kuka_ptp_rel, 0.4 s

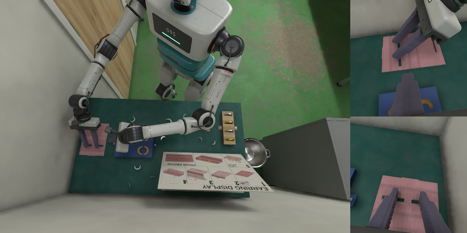R joints 61 9 -45 46 -127 53 -15, 747 -66 21, 54 39 -75, 59 -81 0, 44. L joints 61 18 -54 70 -115 64 -15, 657 15 66, 38 -51 -77, -80 -60 0, 0. Torso joints 340. Base. Camera 560 337 892, -24 -17 -96, -62 78 2

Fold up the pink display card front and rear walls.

R: PTP_REL {A1 -0.14, A2 -0.17, A3 0.02, A4 -0.60, A5 0.27, A6 -0.49, A7 -0.54}
R: GRIP(4.1)
L: PTP_REL {A1 0.00, A2 -0.02, A3 0.02, A4 -0.11, A5 0.05, A6 -0.02, A7 -0.09}
L: GRIP(0.3)
